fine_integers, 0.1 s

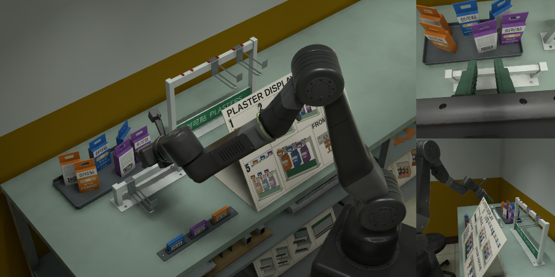R 641 163 162, 70 -27 -66, -36 -93 0, 24. Base. Camera -143 1178 1363, 37 -64 -67, -87 -49 -2
64146,16327,16189,26853,-5020,12047,2388,0,0,0

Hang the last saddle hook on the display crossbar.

64002,19898,12816,26876,-4930,12152,2388,0,1,0
